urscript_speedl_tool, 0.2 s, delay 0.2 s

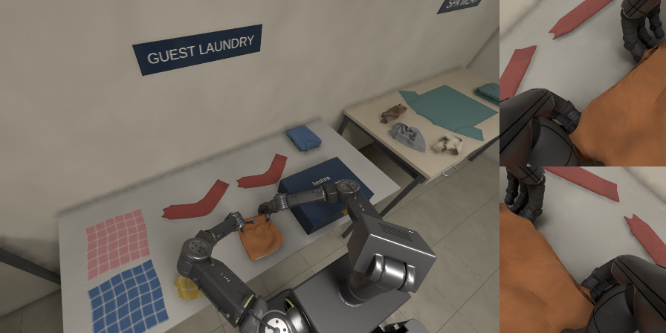R 128 1098 562, 3 97 -26, -59 22 77, 36, tips 13 13 105, 17 61 105, 4 64 105, -10 64 102, -23 60 92. L 8 1098 505, 19 97 -18, 22 -22 -95, 35, tips 13 -14 104, 18 -61 105, 4 -63 105, -10 -62 102, -23 -63 92. Base. Camera 1116, 4 77 64, 100 -5 0

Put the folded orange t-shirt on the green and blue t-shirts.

speedl(in_tool([-0.003, -0.008, 0.004, 0.09, 0.01, 0.05]), a=5) # right
rq_move(184) # right
set_thumb([0.000, 0.011, 0.000]) # right
set_index([0.000, -0.015, 0.000]) # right
set_middle([-0.003, -0.016, 0.000]) # right
set_ring([0.000, -0.017, 0.000]) # right
set_little([0.000, -0.016, 0.000]) # right
speedl(in_tool([-0.001, 0.007, 0.003, -0.11, 0.01, -0.02]), a=5) # left
rq_move(184) # left
set_thumb([0.000, -0.009, 0.000]) # left
set_index([0.000, 0.019, 0.000]) # left
set_middle([0.000, 0.016, 0.001]) # left
set_ring([0.000, 0.016, 0.000]) # left
set_little([0.000, 0.020, 0.000]) # left
set_base([0.000, 0.000, 0.00])
